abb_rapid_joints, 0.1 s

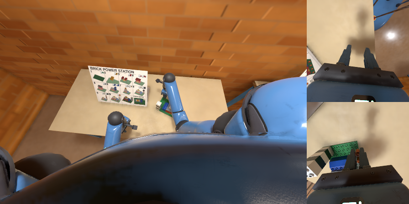R joints -2 8 103 0 -110 133, 475 -201 792, 0 0 -100, 75 -66 0, 14. L joints -21 -21 133 0 -112 70, 279 140 807, 0 0 -100, -76 66 0, 40. Torso joints 631. Base. Camera 90 -13 1536, 43 -9 -90, -22 -98 0
T_ROB_R: MoveAbsJ [-2.1,7.5,102.7,-0.1,-110.1,133.1], vmax, fine, tool0;
T_ROB_R: g_MoveTo 14.3;
T_ROB_L: MoveAbsJ [-21.1,-20.9,133.4,-0.2,-112.3,70.0], vmax, fine, tool0;
T_ROB_L: g_MoveTo 40.4;
Set_torso [631.1];
Set_base [0.0,0.0,0.0];

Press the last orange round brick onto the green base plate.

T_ROB_R: MoveAbsJ [-2.6,6.6,102.8,0.0,-109.4,133.6], vmax, fine, tool0;
T_ROB_R: g_MoveTo 0.1;
Set_base [0.1,0.1,0.0];
